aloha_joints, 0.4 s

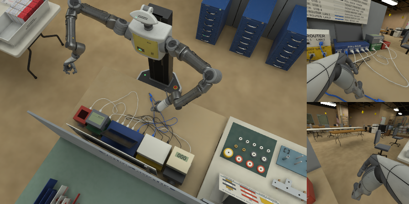R joints 116 105 -123 121 -127 54 -56, 555 -461 223, 46 26 -85, 50 -87 0, 10, tips 17 32 122, 18 70 123, 7 47 80, -11 43 71. L joints 83 87 -119 119 -111 -5 -114, 466 229 77, -9 -64 -77, -99 15 -1, 12, tips 16 -31 122, 18 -71 123, 7 -47 80, -11 -43 71. Torso joints 684. Base. Camera 1135 671 1838, -36 -23 -90, -45 89 -5
[1.445, 1.525, -2.070, 2.079, -1.940, -0.091, -1.991, 0.12, 0.016, -0.031, 0.122, 0.018, -0.071, 0.123, 0.007, -0.047, 0.080, -0.011, -0.043, 0.071, 2.033, 1.833, -2.154, 2.116, -2.209, 0.947, -0.976, 0.10, 0.017, 0.032, 0.122, 0.018, 0.070, 0.123, 0.007, 0.047, 0.080, -0.011, 0.043, 0.071, 0.684, 0.000, 0.000, 0.000]

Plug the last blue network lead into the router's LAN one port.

[1.722, 1.297, -2.408, 2.004, -2.301, -0.325, -1.678, 0.11, 0.017, -0.031, 0.122, 0.018, -0.071, 0.123, 0.007, -0.047, 0.080, -0.011, -0.043, 0.070, 2.033, 1.835, -2.154, 2.115, -2.207, 0.945, -0.979, 0.09, 0.017, 0.032, 0.122, 0.018, 0.069, 0.123, 0.007, 0.047, 0.080, -0.010, 0.043, 0.070, 0.683, 0.000, 0.000, 0.000]
